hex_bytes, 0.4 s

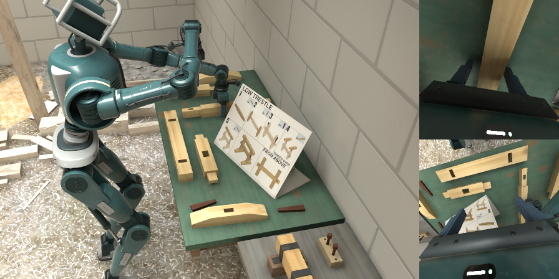R -69 886 1560, 0 100 0, -22 0 98, 110. L 52 1201 1782, -1 100 0, 21 0 -98, 70. Base. Camera 1220, 0 61 79, 100 0 0

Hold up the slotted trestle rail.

8008008008008008000007FD8068178008008005D1800800800
